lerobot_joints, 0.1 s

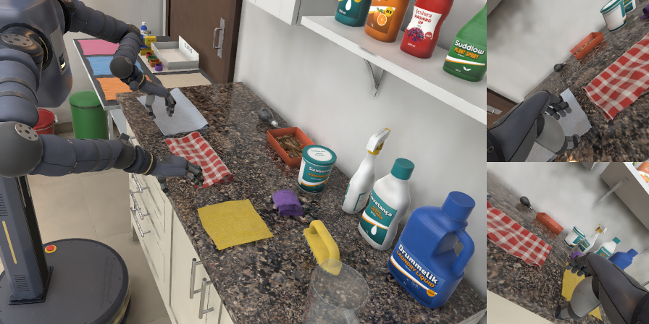R joints 76 80 -117 130 -15 -38 96, 454 -274 800, 35 8 -93, 90 24 36, 75, tips 15 2 124, 21 92 126, 4 92 126, -13 92 122, -27 90 109. L joints 57 42 -92 138 11 -104 101, 404 136 807, 14 3 -99, -97 -21 -14, 44, tips 16 -17 124, 21 -76 126, 4 -76 125, -12 -77 121, -27 -79 109. Torso joints 814. Base. Camera 373 -1168 1509, 22 80 -56, 98 -19 12
{"right_j1.pos": 75.7, "right_j2.pos": 80.2, "right_j3.pos": -117.0, "right_j4.pos": 129.7, "right_j5.pos": -14.8, "right_j6.pos": -38.0, "right_j7.pos": 96.2, "right_grip.pos": 78, "right_thumb_x.pos": 14.9, "right_thumb_y.pos": 1.6, "right_thumb_z.pos": 124.5, "right_index_x.pos": 21.0, "right_index_y.pos": 91.8, "right_index_z.pos": 125.6, "right_middle_x.pos": 4.1, "right_middle_y.pos": 92.1, "right_middle_z.pos": 125.5, "right_ring_x.pos": -12.7, "right_ring_y.pos": 92.3, "right_ring_z.pos": 121.7, "right_little_x.pos": -26.9, "right_little_y.pos": 90.5, "right_little_z.pos": 108.7, "left_j1.pos": 56.6, "left_j2.pos": 42.4, "left_j3.pos": -91.8, "left_j4.pos": 137.7, "left_j5.pos": 11.5, "left_j6.pos": -103.7, "left_j7.pos": 101.2, "left_grip.pos": 46, "left_thumb_x.pos": 15.5, "left_thumb_y.pos": -17.2, "left_thumb_z.pos": 124.5, "left_index_x.pos": 21.1, "left_index_y.pos": -76.4, "left_index_z.pos": 125.8, "left_middle_x.pos": 4.1, "left_middle_y.pos": -76.1, "left_middle_z.pos": 125.3, "left_ring_x.pos": -12.2, "left_ring_y.pos": -76.8, "left_ring_z.pos": 121.4, "left_little_x.pos": -27.2, "left_little_y.pos": -78.7, "left_little_z.pos": 108.8, "t1.pos": 814.2, "forward.pos": 0.0, "left.pos": 0.0, "turn_left.pos": 0.0}

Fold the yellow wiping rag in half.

{"right_j1.pos": 73.5, "right_j2.pos": 83.1, "right_j3.pos": -116.0, "right_j4.pos": 127.9, "right_j5.pos": -21.0, "right_j6.pos": -34.9, "right_j7.pos": 100.9, "right_grip.pos": 79, "right_thumb_x.pos": 15.0, "right_thumb_y.pos": 1.5, "right_thumb_z.pos": 124.5, "right_index_x.pos": 21.0, "right_index_y.pos": 92.0, "right_index_z.pos": 125.5, "right_middle_x.pos": 4.1, "right_middle_y.pos": 92.2, "right_middle_z.pos": 125.5, "right_ring_x.pos": -12.6, "right_ring_y.pos": 92.5, "right_ring_z.pos": 121.7, "right_little_x.pos": -27.6, "right_little_y.pos": 93.9, "right_little_z.pos": 107.2, "left_j1.pos": 56.7, "left_j2.pos": 42.4, "left_j3.pos": -91.8, "left_j4.pos": 137.6, "left_j5.pos": 11.5, "left_j6.pos": -103.6, "left_j7.pos": 101.2, "left_grip.pos": 46, "left_thumb_x.pos": 15.4, "left_thumb_y.pos": -17.3, "left_thumb_z.pos": 124.5, "left_index_x.pos": 21.1, "left_index_y.pos": -76.3, "left_index_z.pos": 125.9, "left_middle_x.pos": 4.1, "left_middle_y.pos": -76.1, "left_middle_z.pos": 125.3, "left_ring_x.pos": -12.2, "left_ring_y.pos": -76.8, "left_ring_z.pos": 121.4, "left_little_x.pos": -27.1, "left_little_y.pos": -78.8, "left_little_z.pos": 108.8, "t1.pos": 814.2, "forward.pos": 0.0, "left.pos": 0.0, "turn_left.pos": 0.0}
